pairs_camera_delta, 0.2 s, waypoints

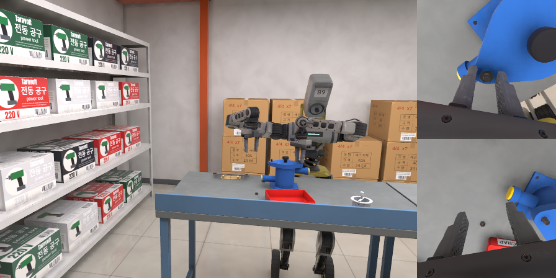R 238 60 1640, -1 98 17, 91 -6 40, 52. L 497 115 1605, 0 98 18, -50 -16 85, 26. Base. Camera 1384, 1 -99 -17

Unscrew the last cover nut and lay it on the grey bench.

R: position x=+0 y=+0 z=+0 | L: position x=+0 y=+0 z=+0 rotation rx=-0.2 ry=+7.1 rz=+1.7
